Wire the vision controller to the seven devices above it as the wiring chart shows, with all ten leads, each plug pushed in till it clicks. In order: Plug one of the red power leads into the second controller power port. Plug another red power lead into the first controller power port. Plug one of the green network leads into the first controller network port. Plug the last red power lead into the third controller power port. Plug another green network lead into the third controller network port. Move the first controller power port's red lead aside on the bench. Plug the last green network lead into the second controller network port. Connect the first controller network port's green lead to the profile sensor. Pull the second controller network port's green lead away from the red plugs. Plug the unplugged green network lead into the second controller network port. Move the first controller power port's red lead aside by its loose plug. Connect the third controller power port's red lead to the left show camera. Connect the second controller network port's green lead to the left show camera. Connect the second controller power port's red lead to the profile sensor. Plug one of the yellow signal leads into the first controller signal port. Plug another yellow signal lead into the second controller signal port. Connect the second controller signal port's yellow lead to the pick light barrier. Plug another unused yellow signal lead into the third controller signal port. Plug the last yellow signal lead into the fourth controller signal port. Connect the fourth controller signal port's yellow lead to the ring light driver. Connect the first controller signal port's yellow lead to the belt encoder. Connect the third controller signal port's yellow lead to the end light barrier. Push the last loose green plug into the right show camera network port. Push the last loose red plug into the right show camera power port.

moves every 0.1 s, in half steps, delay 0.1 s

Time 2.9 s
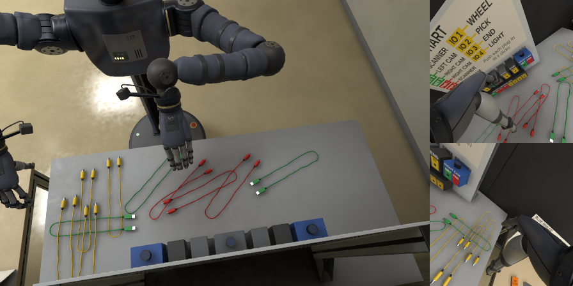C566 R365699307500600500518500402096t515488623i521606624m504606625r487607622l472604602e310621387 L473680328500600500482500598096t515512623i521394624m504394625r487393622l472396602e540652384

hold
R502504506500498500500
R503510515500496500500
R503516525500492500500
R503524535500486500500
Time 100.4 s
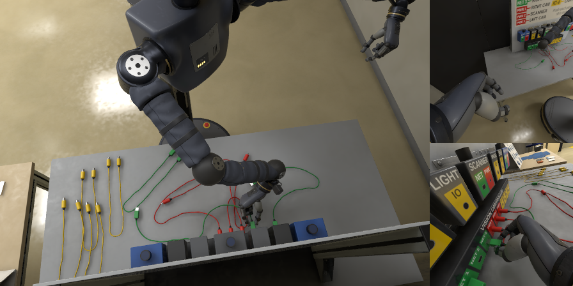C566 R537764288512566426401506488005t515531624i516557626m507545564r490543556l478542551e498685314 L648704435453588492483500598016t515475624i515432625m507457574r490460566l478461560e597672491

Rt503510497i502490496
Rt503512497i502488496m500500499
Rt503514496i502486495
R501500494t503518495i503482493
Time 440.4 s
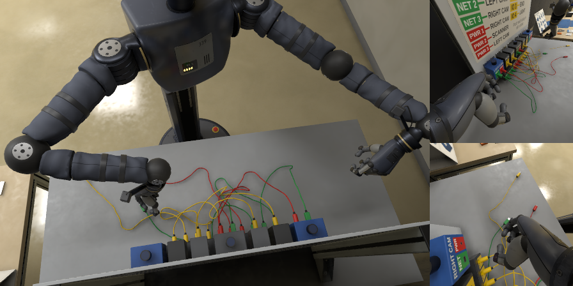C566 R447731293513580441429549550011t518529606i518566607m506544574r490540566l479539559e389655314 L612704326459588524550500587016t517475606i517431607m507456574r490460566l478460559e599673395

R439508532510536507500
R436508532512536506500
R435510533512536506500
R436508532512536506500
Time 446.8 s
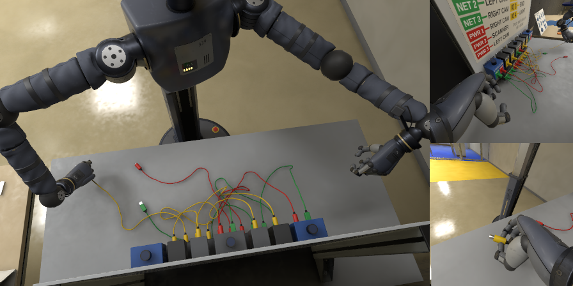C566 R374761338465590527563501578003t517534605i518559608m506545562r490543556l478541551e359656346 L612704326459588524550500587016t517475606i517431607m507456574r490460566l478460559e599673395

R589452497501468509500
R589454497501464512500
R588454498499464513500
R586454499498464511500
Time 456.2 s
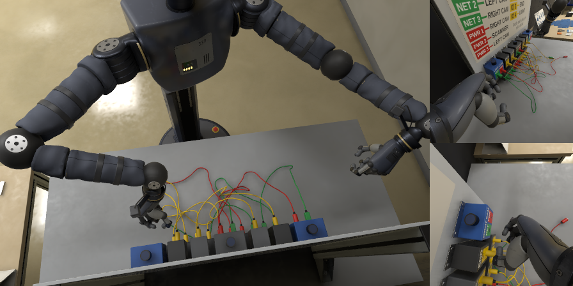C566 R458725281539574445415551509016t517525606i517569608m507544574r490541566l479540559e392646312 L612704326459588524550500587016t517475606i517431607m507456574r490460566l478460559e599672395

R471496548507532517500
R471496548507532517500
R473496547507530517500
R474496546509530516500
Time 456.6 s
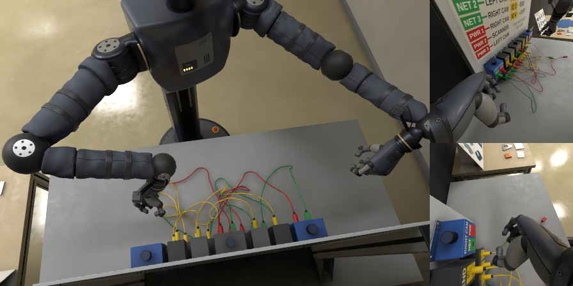C566 R452724290518580442413541529016t517525606i517569608m507544574r490541566l479540559e396646310 L612703326459588524550500587016t517475606i517431607m507456574r490460566l478460559e599672395

R474496546511530515500
R470496544509526513500
R472498540507518510500
R482498523504510505500
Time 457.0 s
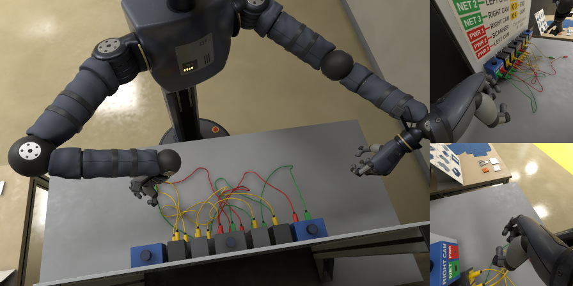C566 R444723301495585447419528551016t517525606i517569608m507544574r490541566l479540559e398647309 L612704326459588524550500587016t517475606i517431607m507456574r490460566l478460559e599672395

hold
R500500500
hold
hold
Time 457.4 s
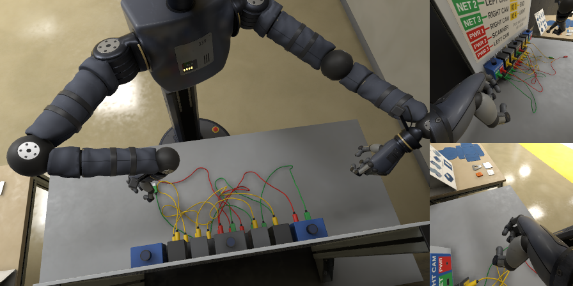C566 R443723303493585448420526554016t517525606i517569608m507544574r490541566l479540559e398647309 L612704326459588524550500587016t517475606i517431607m507456574r490460566l478460559e599672395

Rt500498504i499503506
Rt501489514i498515515
Rt501475517i498528516
Rt499469512i500530508
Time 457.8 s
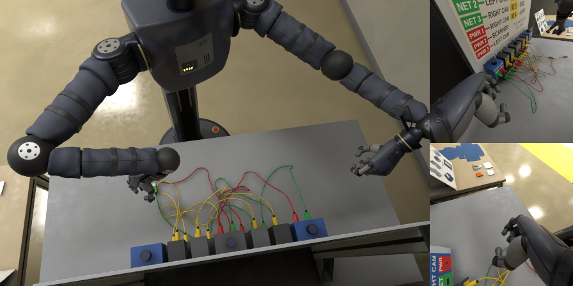C566 R443723303493585448420526554023t517521612i516575616m507544574r490541566l479540559e398647309 L612704326459588524550500587016t517475606i517431607m507456574r490460566l478460559e599672395

Rt499476503
Rt498488499i501508499
Rt498495498
hold
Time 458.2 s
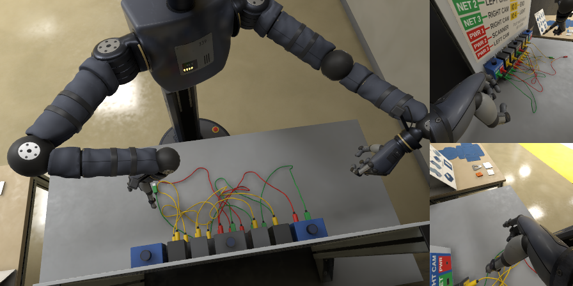C566 R443723303493585448420526554070t516489624i516605624m507544574r490541566l479540559e398647309 L612704326459588524550500587016t517475606i517431607m507456574r490460566l478460559e599672395

R501502502500502500500t499504501i499496501
R498512507500512500500t500514502i500489501
R497522512503524500500t500515502i500488501e511506495
R497524510503532500500i500491499
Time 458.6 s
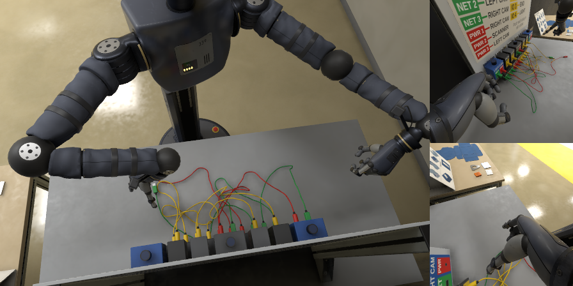C566 R442725304489585449423526559059t515496624i515595626m507544574r490541566l479540559e399648309 L612704326459588524550500587016t517475606i517431607m507456574r490460566l478460559e599673395

R499518506500536500500t500505500i500491499
R498516504500536500500i500489500
R498516504502536499500t500501498i500487500
R498516504502536499500t500508499i500488500
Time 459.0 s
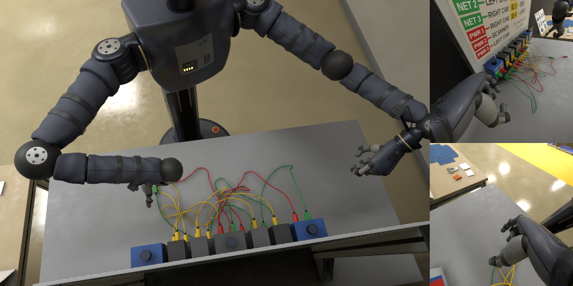C566 R441729306476585454442525577044t515504625i515582625m507544574r490541566l479540559e400651308 L612704326459588524550500587016t517475606i517431607m507456574r490460566l478460559e599673395

R497516502502538499500t500510500i500488500
R498516501503538498500t500511500i500495500
R498516501503536498500t500510500i500495500
R498514501502536496500t500510500e491502504
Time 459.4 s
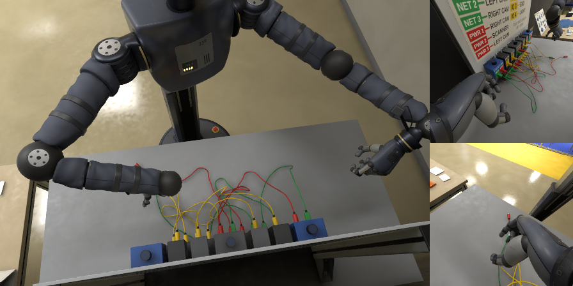C566 R441733307465587464467524591026t515515625i515570625m507544574r490541566l479540559e399654308 L612704326459588524550500587016t517475606i517431607m507456574r490460566l478460559e599673395

R498514501502536496500t500499500i500498500
R498514501502536496500t501511498i502486497m500500498r500500498l500500499
R498516501502536496500t500503500i500499500m499500500r500499500l500500501
R498514501504536495500t500505500
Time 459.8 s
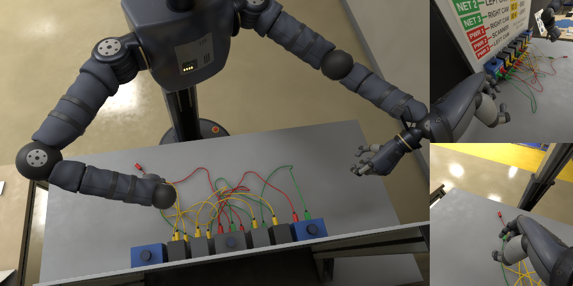C566 R440736307459588475490523597018t515521624i516565625m507544574r490541566l479540559e398654309 L612704326459588524550500587016t517475606i517431607m507456574r490460566l478460559e599672395

R498514501504536495500m500500501
R497514500502536496500i499503500
R497514500502536496500
R498514501503536498500
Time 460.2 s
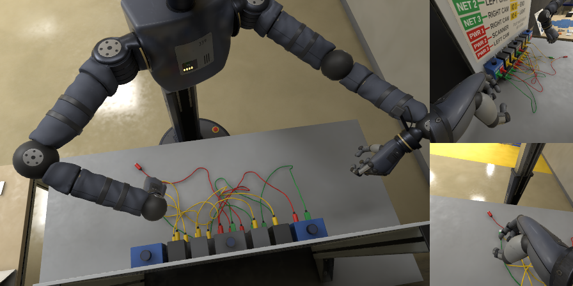C566 R440740308457590490522521595014t515526624i515567625m506544574r490540566l479540560e393657312 L612704326459588524550500587016t517475606i517431607m507456574r490460566l478460559e599672395

R498514501503536498500
R497516500502536496500e483504510
R496516501502538496500e481500511
R496514501503538498500
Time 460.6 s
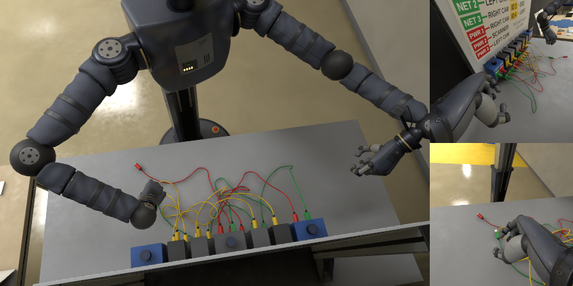C566 R439743309458591505548518586014t515526624i515567625m506544574r490540566l479540560e389658314 L612704326459588524550500587016t517475606i517431607m507456574r490460566l478460559e599672395

R494514502506536498500
R496516501506536498500
R496518501506536501500
R494518499506536501500
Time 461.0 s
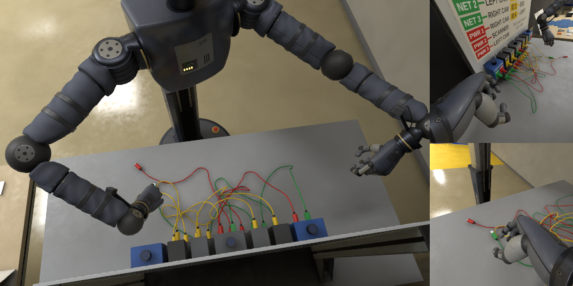C566 R438746310462590520571514569014t515526624i515567625m506544574r490540566l479540560e385660317 L612704326459588524550500587016t517475606i517431607m507456574r490460566l478460559e599672395

R496518501508534501500
R496518501511534502500
R494518499514534502500
R492520499517532503500
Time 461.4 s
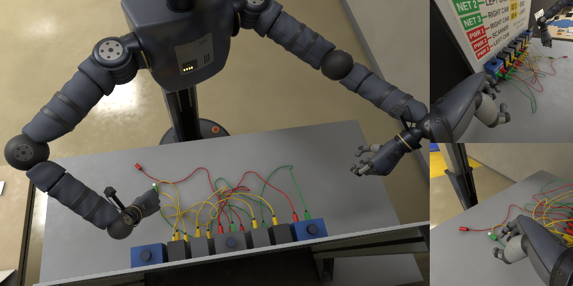C566 R438750310467588534585511552014t515526624i515567625m506544574r490540566l479540560e383662318 L612704326459588524550500587016t517475606i517431607m507456574r490460566l478460559e599672395

R492520499518532501500
R494522499521530502500
R494522499523528501500e512516493
R496522501523528498500e510522497
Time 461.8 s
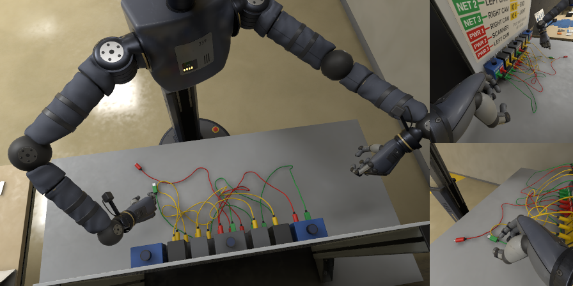C566 R436755311478580556596506529014t515526624i515567625m506544574r490540566l479540560e385667318 L612704326459588524550500587016t517475606i517431607m507456574r490460566l478460559e599673395

R500524500523526498500e510536500
R505534504520520497500e514546502
R512542506515514497500e517550503
R515538507508508497500e515542504
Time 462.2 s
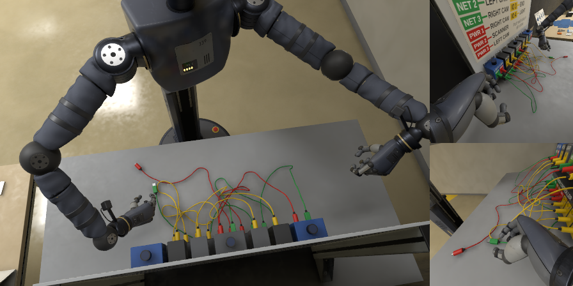C566 R437761311491570571599501512014t515526624i515567625m506544574r490540566l479540560e388676318 L612704326459588524550500587016t517475606i517431607m507456574r490460566l478460559e599672395

R515528507e509530506
R508514504
R504504502
hold
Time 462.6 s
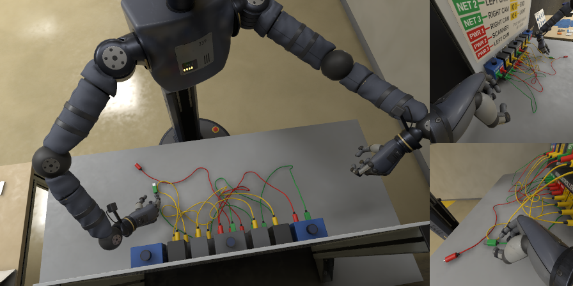C566 R440766312493568573600500510014t515526624i515567625m506544574r490540566l479540560e389680319 L612704326459588524550500587016t517475606i517431607m507456574r490460566l478460559e599672395

R500500500
R500502503
R505508521
R512516536
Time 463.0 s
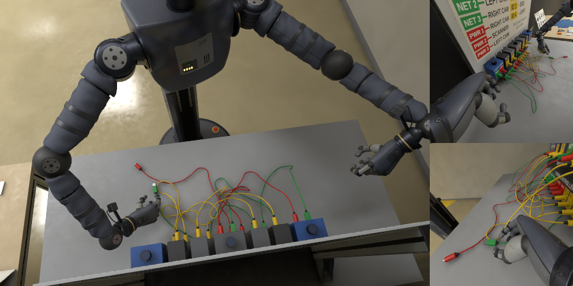C566 R440766313493569572600500510014t515526624i515567625m506544574r490540566l479540560e389680319 L612704326459588524550500587016t517475606i517431607m507456574r490460566l478460559e599672395

R510526535
R508532524500502500500e501524509
R504530512e506526505
R500524503e508518501
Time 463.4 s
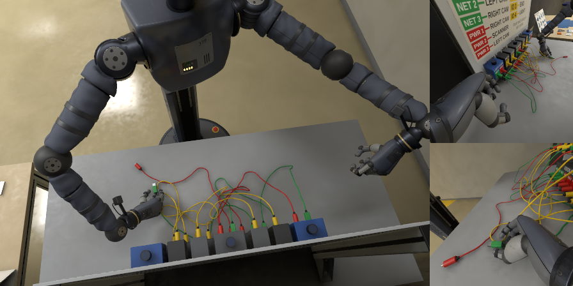C566 R442772320493568573600500509014t515526624i515567625m506544574r490540566l479540560e389684321 L612704326459588524550500587016t517475606i517431607m507456574r490460566l478460559e599672395

R500512500e506510501
hold
hold
Rl500499500
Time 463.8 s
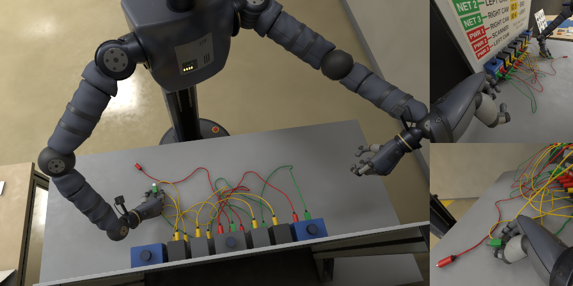C566 R442774320494569572600500509014t516526624i515567625m506544574r490540566l479539560e389685321 L612703326459588524550500587016t517475606i517431607m507456574r490460566l478460559e599672395

Rt499505500i500497500
Ri500496500
Rt499505500i500496500
Rt499505500i500496500
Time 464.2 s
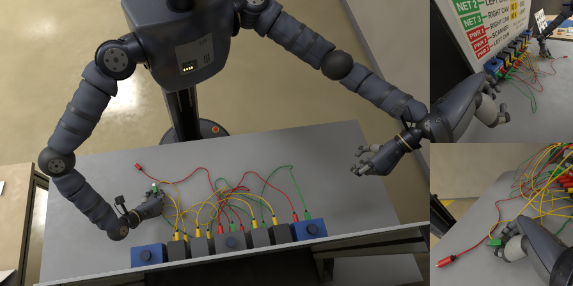C566 R442774320493569572600500509009t516529625i515564625m506544574r490540566l479539560e389685321 L612704326459588524550500587016t517475606i517431607m507456574r490460566l478460559e599672395

Rt499505500i500496500l500501500
Rt499503500i501496500
Rt499500499i501495500
Ri501494500
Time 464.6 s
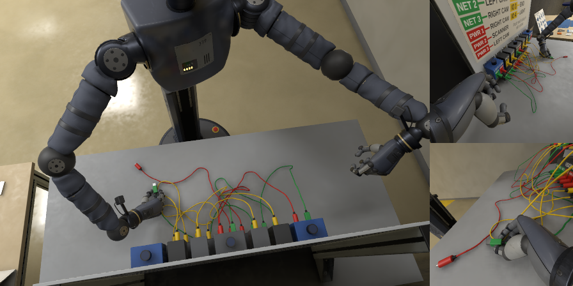C566 R442774320493569572600500509006t516532625i516561626m506544574r490540566l479539559e389685321 L612704326459588524550500587016t517475606i517431607m507456574r490460566l478460559e599672395

Rt499507498i500495498r500501499
Rt500514497i501490496m500500497r500500498l500500498
Rt501520494i503484493r500500497
Rt501520494m500500497r500500497l500500497
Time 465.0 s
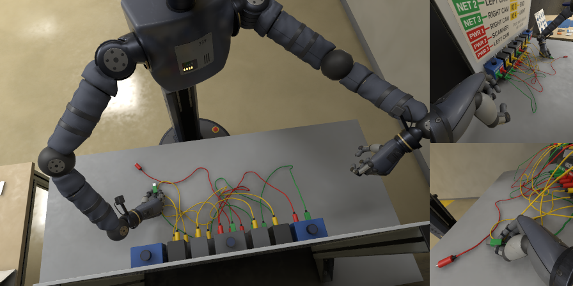C566 R443774320493569572600500509003t516533625i516559625m506544572r490540565l479539558e389685321 L612704326459588524550500587016t517475606i517431607m507456574r490460566l478460559e599672395

Rm500500497r500500497
R498494501i502484494m500500497r500500497l501500498
R498484501m500500497r500500497l501501498
R500474500t500516495i501486495m500500497r500500497l500501498
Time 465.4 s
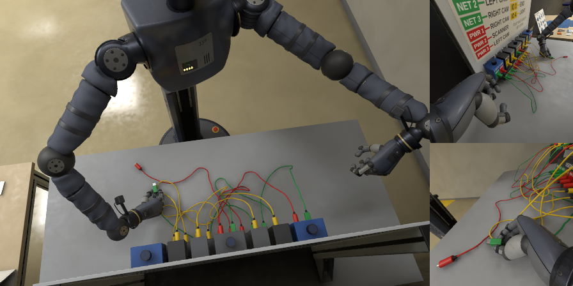C566 R442773320493569573600500509003t516534625i517560625m506544569r491540561l479540555e388684321 L612704326459588524550500587016t517475606i517431607m507456574r490460566l478460559e599672395

R499466498t500511497i501491497m500500497r500500497l500500498
R500456500t500509498i501492498m500500497r500501497l500500498
R500452500m500500497
R500468500m500501498l500501499
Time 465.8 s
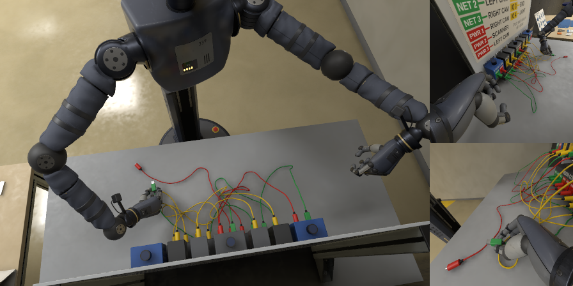C566 R442764320493569572600500509003t515534625i516561626m507544565r491540558l479540552e384679322 L612704326459588524550500587016t517475606i517431607m507456574r490460566l478460559e599672395

Rr499502499l500501499
hold
hold
R502486493496490501500
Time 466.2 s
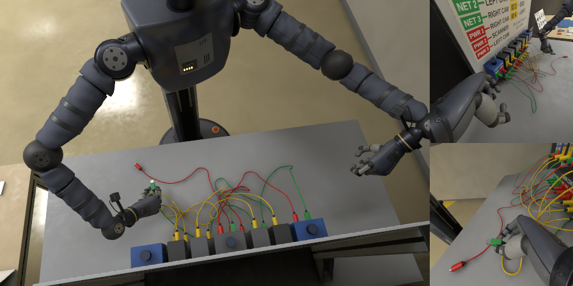C566 R442763320493568573600500509004t515534625i516561626m507545564r490542557l479541552e383678322 L612704326459588524550500587016t517475606i517431607m507456574r490460566l478460559e599672395

R503474488490482503500
R505472489482476503500
R504476492478470501500
R504478492480468500500e506478488
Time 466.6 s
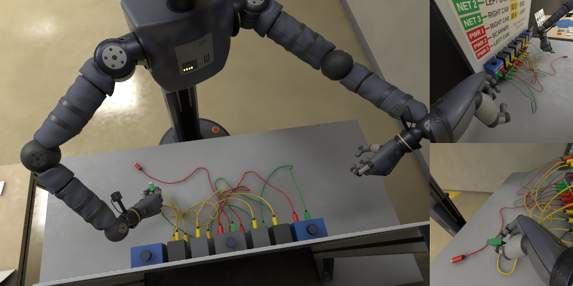C566 R443758317482575564597503524004t515534625i516561626m507545564r490542557l478541552e384676321 L612704326459588524550500587016t517475606i517431607m507456574r490460566l478460559e599672395

R505480494482468499500
R505480494480468497500
R502480493482468496500
R501480494482466496500
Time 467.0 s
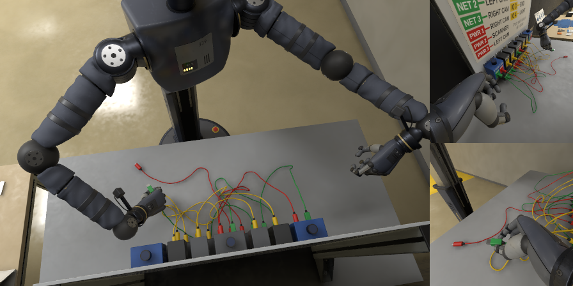C566 R443753315469585543587507549004t515534625i516561626m507545564r490542557l478541552e385671319 L612704326459588524550500587016t517475606i517431607m507456574r490460566l478460559e599673395

R504480495485466496500
R502480493486466495500
R503482490488464494500
R503482490491464494500
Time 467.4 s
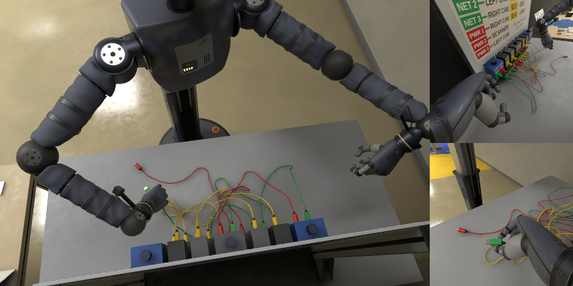C566 R443749312463590524572511569004t515534625i516561626m507545564r490542557l478541552e386669317 L612704326459588524550500587016t517475606i517431607m507456574r490460566l478460559e599673395

R502482493492464496500
R502482493493464498500e519490486
R504482492496462498500
R505484489496462498500
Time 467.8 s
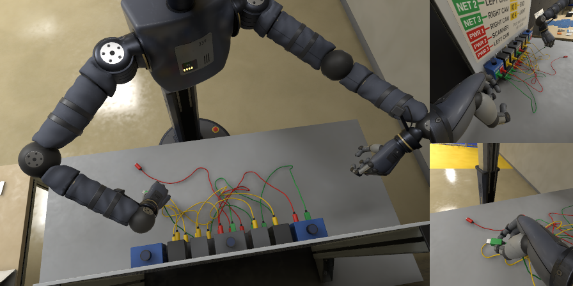C566 R444746310461592510553513584004t515534625i516561626m507545564r490542557l478541552e389668315 L612703326459588524550500587016t517475606i517431607m507456574r490460566l478460559e599672395

R505486489497464500500
R503484488498464501500
R503486488500462503500
R505488489499462506500
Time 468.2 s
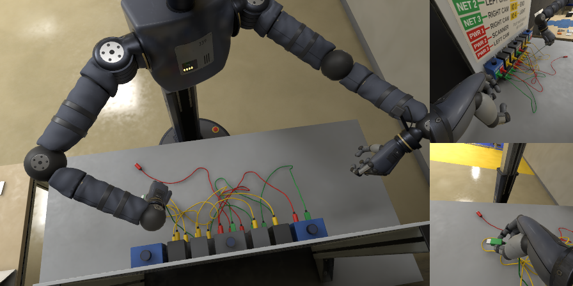C566 R444742307460592496523514596004t515534625i516561626m507545564r490542557l478541552e395667312 L612704326459588524550500587016t517475606i517431607m507456574r490460566l478460559e599672395

R506488488499462506500
R506490488499464506500e531494485
R505492486499464506500e529492486
R507492485500464507500e534494485
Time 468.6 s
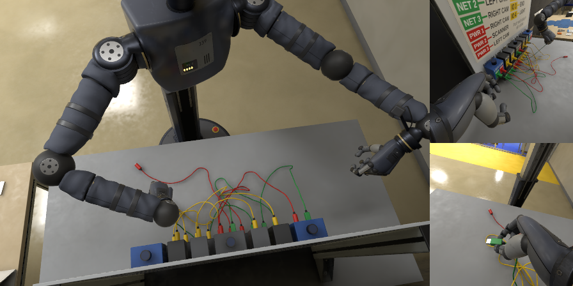C566 R446740304459590485498515599004t515534625i516561626m507545564r490542557l478541552e400667309 L612704326459588524550500587016t517475606i517431607m507456574r490460566l478460559e599672395

R508494487499464508500
R508494487497464510500
R508494487497464510500
R508492487497464510500e533482488
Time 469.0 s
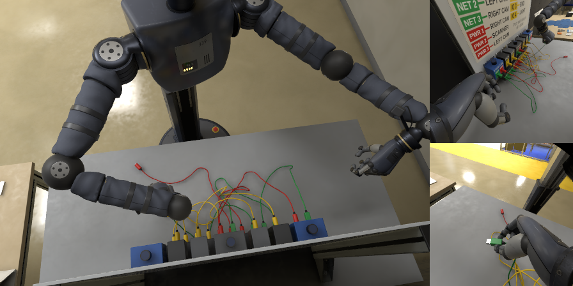C566 R447739300460587471467515593004t515534625i516561626m507545564r490542557l478541552e408666306 L612704326459588524550500587016t517475606i517431607m507456574r490460566l478460559e599673395

R505492486497464510500e535470487
R506492488497464510500t501510497i501490497r500501500e538466487
R505492489497464510500t501509497i501491497e533476491
R505490489495464511500e525484494
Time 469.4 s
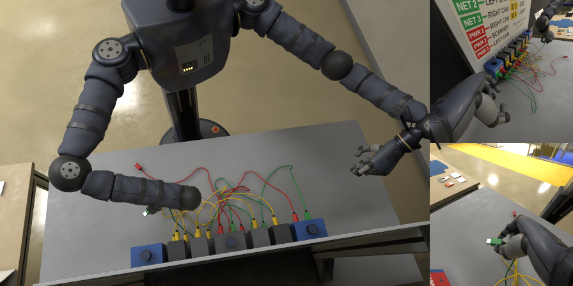C566 R449737296463583459441514580004t515534625i515560626m507545564r490543557l478541552e416660303 L612704326459588524550500587016t517475606i517431607m507456574r490460566l478460559e599673395

R505490489495464511500
R505490489494464509500
R502488489494464509500
R503488490494464509500
